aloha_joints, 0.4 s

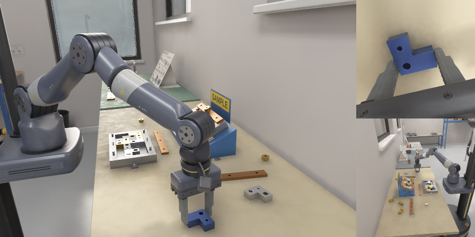R joints 48 68 44 0 68 31, 484 -464 25, 1 0 -100, -98 -19 -1, 55. Torso joints 537. Base. Camera 320 -981 457, 22 92 -32, 97 -25 -3
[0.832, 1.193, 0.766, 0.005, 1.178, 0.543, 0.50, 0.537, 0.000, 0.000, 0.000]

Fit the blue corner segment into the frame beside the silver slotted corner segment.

[0.811, 1.067, 0.890, 0.003, 1.175, 0.582, 0.41, 0.537, 0.000, 0.000, 0.000]
